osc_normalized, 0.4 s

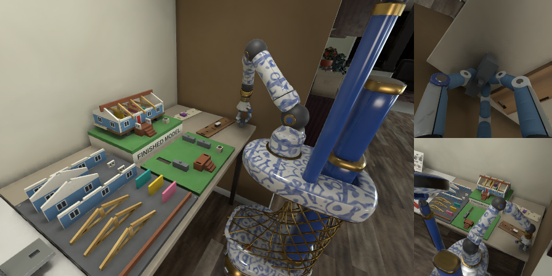R 374 -319 16, 0 0 -100, 96 27 0, 17, tips 0 -21 145, 9 11 142, -9 11 142. Base. Camera 52 821 558, 39 -77 -51, -87 -48 7

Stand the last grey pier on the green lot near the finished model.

[0.019, 0.061, 0.101, 0.000, 0.000, 0.028, 0.99, 0.000, 0.000, 0.000, 0.000, 0.000, 0.000, 0.000, 0.000, 0.000, 0.000, 0.000, 0.000]
